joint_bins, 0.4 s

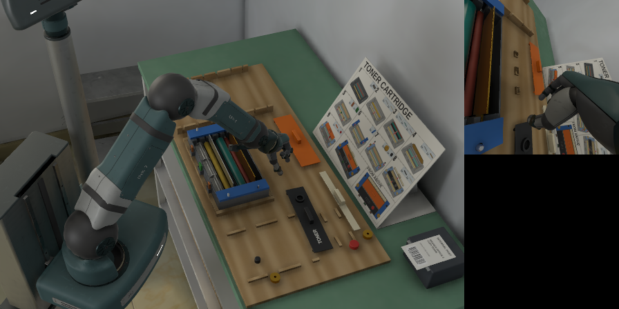R joints -67 40 103 -4 -27, 304 564 92, 30 0 -95, 3 100 1, 25, tips 15 19 124, 15 73 125, 6 44 74. Torso joints 674. Base. Camera 675 -641 1386, -29 65 -71, 92 40 0

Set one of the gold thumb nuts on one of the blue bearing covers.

159 137 109 143 159 64 128 127 129 128 131 129 128 128 128 128 128 128 128
